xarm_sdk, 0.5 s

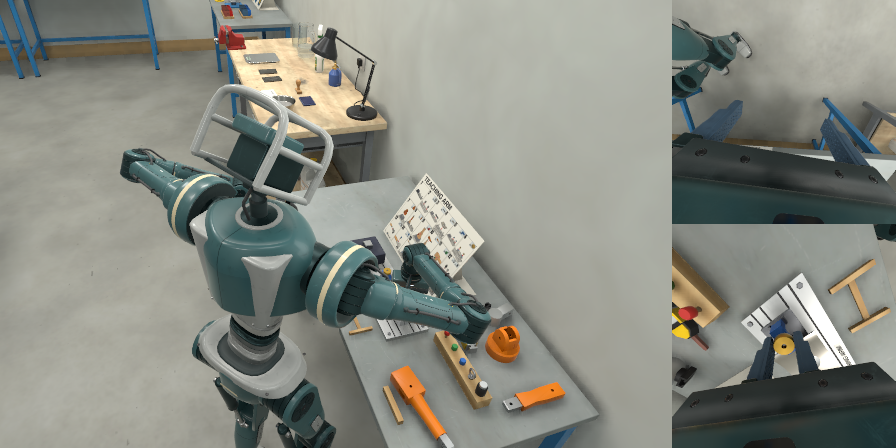R 429 -221 871, 1 0 -100, -49 87 0, 27. L 300 344 930, 0 0 -100, 71 70 0, 110. Base. Camera -530 -558 1956, 66 43 -62, 57 -82 5
right.set_servo_cartesian([428.6, -221.0, 871.0, -179.8, 0.4, -150.9])
right.set_gripper_position(209)
left.set_servo_cartesian([300.2, 343.6, 930.4, 179.9, 0.3, 134.8])
left.set_gripper_position(850)
base.move(0.0, 0.0, 0.0)

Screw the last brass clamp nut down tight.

right.set_servo_cartesian([429.4, -221.0, 870.9, -180.4, 0.6, -211.4])
right.set_gripper_position(0)
left.set_servo_cartesian([300.3, 343.6, 930.3, 179.9, 0.3, 134.8])
base.move(0.1, 0.0, 0.0)
